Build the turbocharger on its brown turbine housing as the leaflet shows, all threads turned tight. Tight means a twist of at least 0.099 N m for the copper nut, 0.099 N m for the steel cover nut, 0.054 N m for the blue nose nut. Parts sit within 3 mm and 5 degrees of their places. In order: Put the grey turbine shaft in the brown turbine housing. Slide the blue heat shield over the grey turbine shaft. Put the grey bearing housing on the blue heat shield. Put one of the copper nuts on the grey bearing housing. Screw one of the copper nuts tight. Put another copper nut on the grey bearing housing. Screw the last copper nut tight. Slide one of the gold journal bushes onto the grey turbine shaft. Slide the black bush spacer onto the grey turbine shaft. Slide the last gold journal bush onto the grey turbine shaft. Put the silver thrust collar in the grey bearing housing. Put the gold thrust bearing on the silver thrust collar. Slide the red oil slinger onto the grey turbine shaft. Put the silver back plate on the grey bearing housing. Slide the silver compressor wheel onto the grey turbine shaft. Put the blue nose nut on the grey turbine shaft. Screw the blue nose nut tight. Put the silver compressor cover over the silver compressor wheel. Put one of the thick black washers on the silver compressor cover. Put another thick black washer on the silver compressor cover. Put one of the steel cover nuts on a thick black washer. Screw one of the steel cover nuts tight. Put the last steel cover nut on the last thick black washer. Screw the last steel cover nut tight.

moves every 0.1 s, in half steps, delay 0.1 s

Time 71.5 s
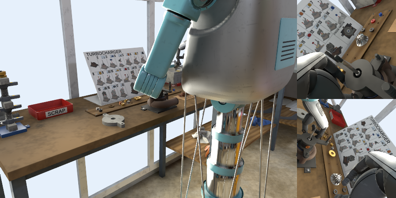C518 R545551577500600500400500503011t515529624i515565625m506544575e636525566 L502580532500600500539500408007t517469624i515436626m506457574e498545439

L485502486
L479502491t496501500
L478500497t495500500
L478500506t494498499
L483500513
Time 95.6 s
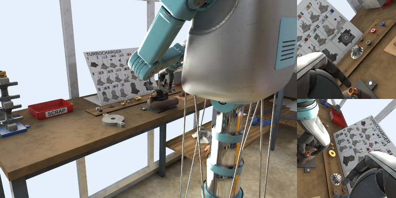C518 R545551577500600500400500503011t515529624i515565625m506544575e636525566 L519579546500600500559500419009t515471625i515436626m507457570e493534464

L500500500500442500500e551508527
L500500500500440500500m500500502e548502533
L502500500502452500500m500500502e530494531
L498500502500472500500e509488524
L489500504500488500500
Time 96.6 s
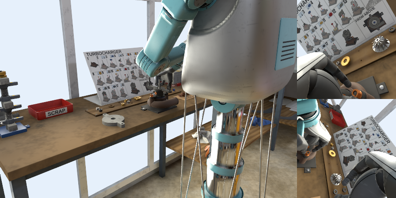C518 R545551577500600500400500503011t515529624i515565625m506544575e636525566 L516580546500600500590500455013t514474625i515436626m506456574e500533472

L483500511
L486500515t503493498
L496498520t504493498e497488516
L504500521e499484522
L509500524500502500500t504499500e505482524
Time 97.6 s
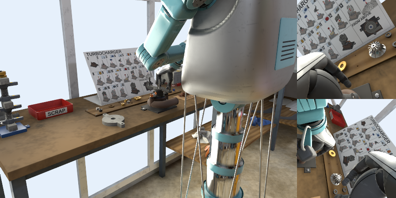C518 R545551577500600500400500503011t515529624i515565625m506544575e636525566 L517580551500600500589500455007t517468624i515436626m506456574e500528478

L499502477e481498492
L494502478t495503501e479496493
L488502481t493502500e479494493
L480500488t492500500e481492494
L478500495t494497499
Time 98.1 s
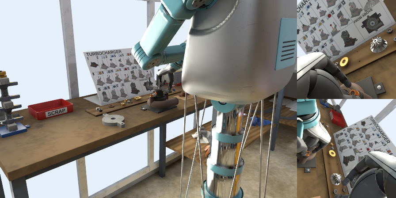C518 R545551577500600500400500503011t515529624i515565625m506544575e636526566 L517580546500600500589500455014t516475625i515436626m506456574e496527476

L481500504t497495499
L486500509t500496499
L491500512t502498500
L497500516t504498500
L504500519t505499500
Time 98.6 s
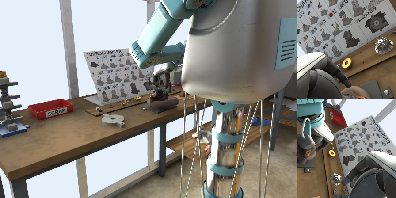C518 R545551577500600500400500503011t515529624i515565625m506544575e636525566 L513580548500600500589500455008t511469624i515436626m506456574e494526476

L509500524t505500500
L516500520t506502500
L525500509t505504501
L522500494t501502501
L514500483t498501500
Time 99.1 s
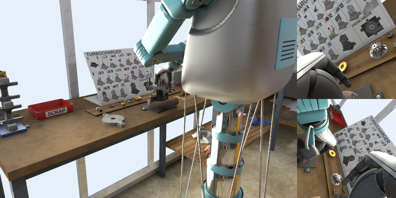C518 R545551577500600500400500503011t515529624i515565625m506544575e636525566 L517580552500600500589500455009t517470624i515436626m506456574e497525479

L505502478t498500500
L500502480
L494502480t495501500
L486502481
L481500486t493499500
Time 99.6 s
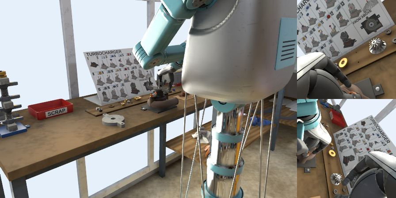C518 R545551577500600500400500503011t515529624i515565625m506544575e636525566 L518580546500600501589500455013t518474625i515436626m506456574e496527476

L478500495t494496499e482494496
L481500504t497495499
L485500511t499496499
L492500510t501498500
Lt503498500
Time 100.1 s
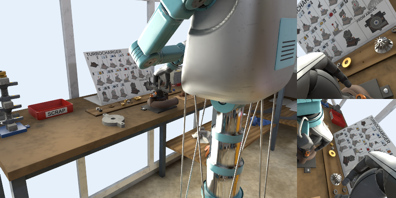C518 R545551577500600500400500503011t515529624i515565625m506544575e636525566 L513580547500600500589500455009t511470624i515436626m506456574e493526476

L500500502t504499500
Lt505500500
hold
L501500504t504502500
L502500511t504503501
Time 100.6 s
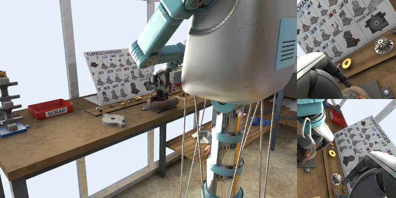C518 R545551577500600500400500503011t515529624i515565625m506544575e636525566 L513580547500600500589500455006t514467624i515436626m506456574e493526476

L504500517
L509500524t504504501
L516502520t504505501
L525500509t502505501
L522500494t499501500
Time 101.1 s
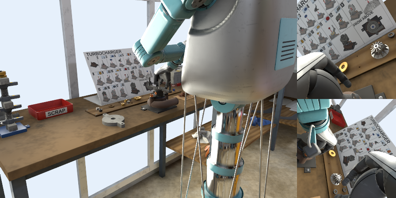C518 R545551577500600500400500503011t515529624i515565625m506544575e636525566 L515580552500600500589500455010t518471624i515436626m506456574e496525479

L514500483t497499500
L505502477
L498502479
L494502480t496500500
L485500483t494500500
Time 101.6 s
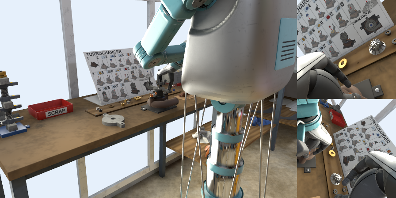C518 R545551577500600500400500503011t515529624i515565625m506544575e636525566 L518580548500600501589500455010t519471625i515436626m506456574e497527477

L480500488t494498499
L478500495t495495499
L481500504
L485500511t500495499e493490505
L491500514t501497499
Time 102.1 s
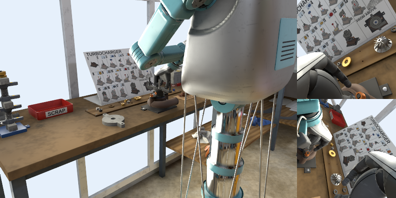C518 R545551577500600500400500503011t515529624i515565625m506544575e636525566 L514580546500600500589500455009t512470624i515436626m506456574e494527475

L497500516t502498499
L504500519t503500500
L508500522
L514500519t504503501
L523500509t503504501
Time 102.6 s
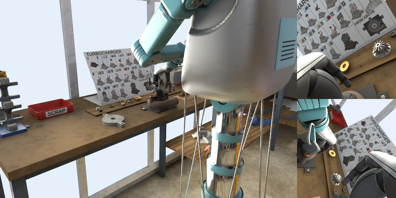C518 R545551577500600500400500503011t515529624i515565625m506544575e636525566 L514580551500600500589500455006t514467623i515436626m506456574e495525478

L522500494t501503501
L514500483
L505500477
L499502477t498501500
L494502480t495502500
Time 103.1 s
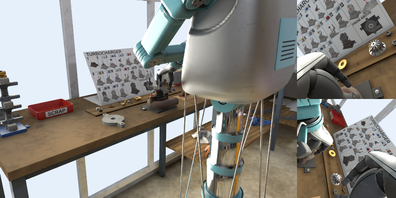C518 R545551577500600500400500503011t515529624i515565625m506544575e636525566 L518579549500600501589500455008t520469624i515436626m506456574e497526478

L485502483
L480502488t493499500
L478500495t494496499
L481500504t497494499
L486500509
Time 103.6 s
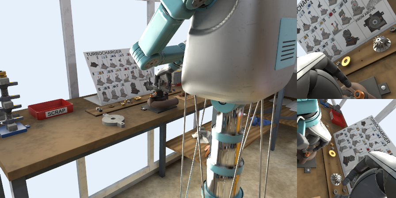C518 R545551577500600500400500503011t515529624i515565625m506544575e636525566 L515580546500600500589500455011t512472625i515436626m506456574e494527475

L491500512t502497500
L497498516t503498500e501490513
L502500519t504499500
L507500524t504501500
L516500520
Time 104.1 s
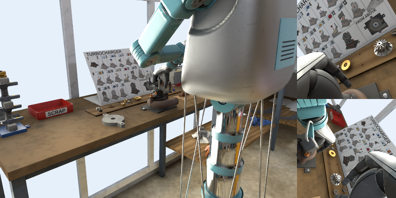C518 R545551577500600500400500503011t515529624i515565625m506544575e636525566 L513580550500600500589500455006t513467624i515436626m506456574e494525477

L523500509t502503501
L520500494
L514500483t500502500
L505502477
L499502477
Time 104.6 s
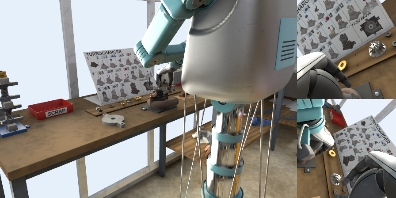C518 R545551577500600500400500503011t515529624i515565625m506544575e636525566 L518579550500600501589500455007t518468624i515436626m506456574e497526479

L494502478t495502500
L488502481t493501500
L480502488t492499500
L478500497
L481500504t497495499
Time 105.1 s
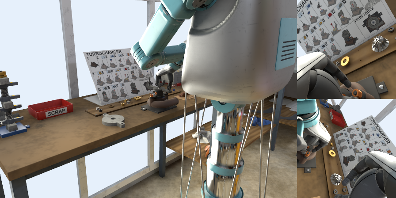C518 R545551577500600500400500503011t515529624i515565625m506544575e636525566 L516580546500600500589500455013t513474625i515436626m506456574e495527475

L486500509
L490500510t501497500
Lt502498500
Lt503499500
Lt503500500
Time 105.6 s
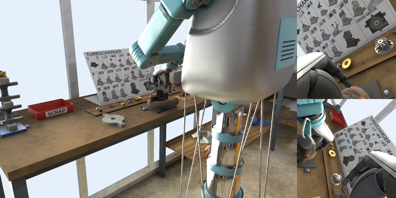C518 R545551577500600500400500503011t515529624i515565625m506544575e636525566 L513580547500600500589500455007t513468624i515436626m506456574e493526475

Lt503501500
L501500504t503501500
L502500511t503502501
L504500517t503502501
L509500522t504503501e512490519
L516500520t504504501
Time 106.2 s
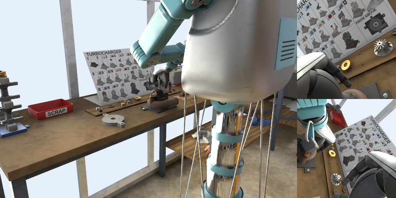C518 R545551577500600500400500503011t515529624i515565625m506544575e636525566 L513580550500600500589500455006t514467624i515436626m506456574e494526477

L525500509t503505501
L522500494t499502500
L514500483t498500500
L505500478
L498502479t498499500
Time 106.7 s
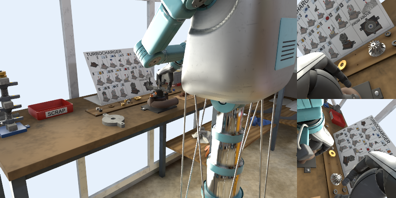C518 R545551577500600500400500503011t515529624i515565625m506544575e636525566 L518580550500600501589500455010t518471625i515436626m506456574e497526479

L492502480t496500500
L485502483t494499499
L482500488
L478500497t495495499
L481500504t498494499
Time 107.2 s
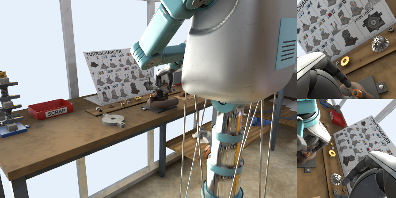C518 R545551577500600500400500503011t515529624i515565625m506544575e636525566 L516580545500600500589500455012t513473625i515436626m506456574e495527476

L485500511
L491500514t501497499
L497498516t502498500
L502500519t503500500
L508500522t503502500
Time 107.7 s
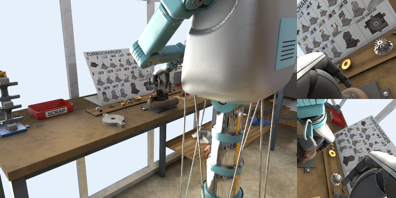C518 R545551577500600500400500503011t515529624i515565625m506544575e636525566 L513580549500600500589500455006t512467624i515436626m506456574e494526476

L515500517
L521500509t502503501
L522500494t501503501e507498506
L516500483
L505500478t499501500
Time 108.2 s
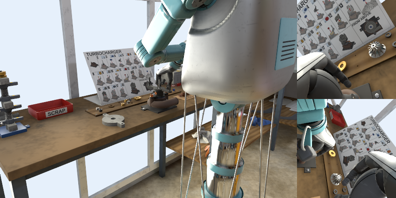C518 R545551577500600500400500503011t515529624i515565625m506544575e636525566 L518580551500600500589500455009t517470624i515436626m506456574e498525479

L499502477
L494502478t496501500
L488502481t494501500
L480502488t493499500
L478500495t494496499
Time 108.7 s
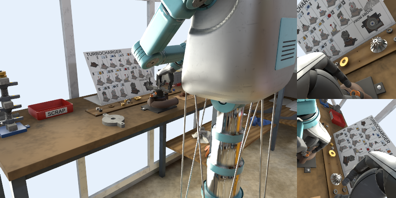C518 R545551577500600500400500503011t515529624i515565625m506544575e636525566 L517580546500600500589500455013t516474625i515436626m506456574e495526476

L481500504t497495499
L485500511t500495499
L491500512t502498500
L497500516t503498500
L502500519t504500500
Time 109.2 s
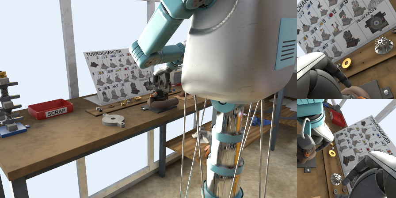C518 R545551577500600500400500503011t515529624i515565625m506544575e636525566 L513580548500600500589500455008t511469624i515436626m506456574e493526476

L508500522t504501501
L516500520t505503501
L523500509
L522500494t501502500
L514500483t499501500
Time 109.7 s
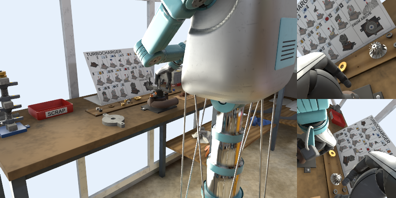C518 R545551577500600500400500503011t515529624i515565625m506544575e636525566 L517580552500600500589500455009t517470625i515436626m506456574e497525479

L505500478
L499502477
L494502478t496501500
L486502481t494501500e482498490
L480500488t493498499
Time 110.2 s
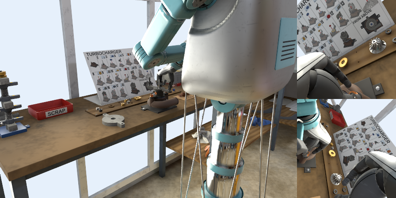C518 R545551577500600500400500503011t515529624i515565625m506544575e636525566 L518580547500600501589500455012t519473625i515436626m506456574e496527477

L478500497
L481500504t497495499
L485500511t500496499
L492500510t501497500
Lt502498500
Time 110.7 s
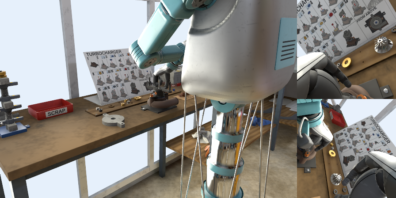C518 R545551577500600500400500503011t515529624i515565625m506544575e636525566 L513580547500600500589500455009t511470624i515436626m506456574e493526475

Lt503499500
L500500500
Lt503501500
L501500504t503502501
L502500511t503503501
L504502517
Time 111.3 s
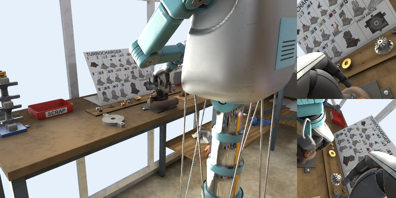C518 R545551577500600500400500503011t515529624i515565625m506544575e636525566 L513580548500600500589500455006t514467624i515436626m506456574e493526476

L507502524t503504501
L516500520t503505501
L523500509t502505501
L522500494t500501500
L514500483t499499500
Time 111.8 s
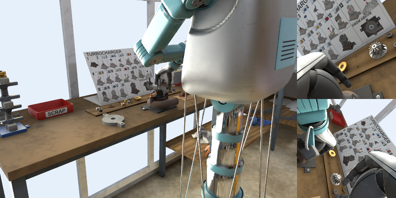C518 R545551577500600500400500503011t515529624i515565625m506544575e636525566 L517580552500600500589500455011t517472625i515436626m506456574e497525479

L505500477t498499500
L498502479t498499500
L494502480t496500500
L485502483t494499499
L480502488
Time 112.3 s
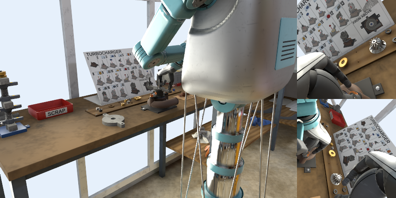C518 R545551577500600500400500503011t515529624i515565625m506544575e636525566 L518580546500600500589500455013t517474625i515436626m506456574e496527476

L478500497t495495499
L481500504
L485498511t500496499
L491500514t501497499e498490510
L499500516t502498499
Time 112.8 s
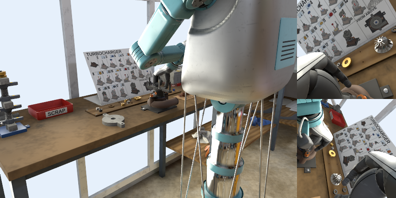C518 R545551577500600500400500503011t515529624i515565625m506544575e636525566 L513580547500600500589500455008t512469624i515436626m506456574e494526475

L504500517t502500500
L508500522t502502501
L512500519t503504502
L521500509t503504501
L522500494t502503501
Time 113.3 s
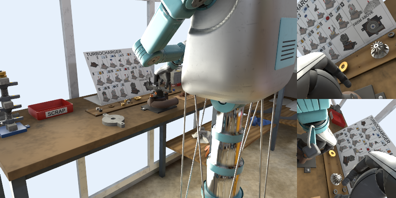C518 R545551577500600500400500503011t515529624i515565625m506544575e636525566 L515580552500600500589500455007t515468624i515436626m506456574e496525479

L516500483
L509500475t499501500
L508502473
L507502477500496500500t496501500
L503502486500488500500t496500500
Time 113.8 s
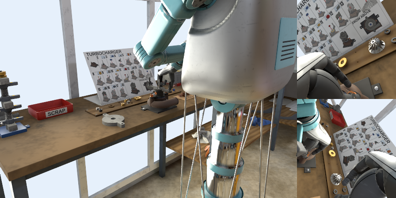C518 R545551577500600500400500503011t515529624i515565625m506544575e636525566 L519580547500600500589500455010t517471625i515436626m506456574e497527477

L503504497500482500500
L504504499500480500500t500499500
L502504498500486500500
hold
L500500500
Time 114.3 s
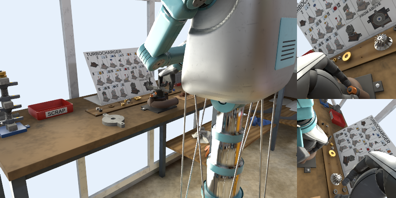C518 R545551577500600500400500503011t515529624i515565625m506544575e636525566 L520581546500600501595500467009t515470625i515436626m506456574e501528478

Lm500501501
hold
L500500500500504500500
L500500500500510500500e485494501
L498500500500516500500
L498500500500518500500
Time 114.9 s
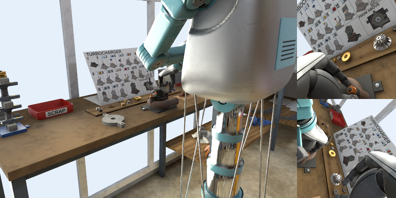C518 R545551577500600500400500503011t515529624i515565625m506544575e636525566 L520581546500600501593500464009t515470625i515436626m506457575e499528478

L497498503498514500500
L492494509
L486494507500502502500
L484498499
L483500494500500500500
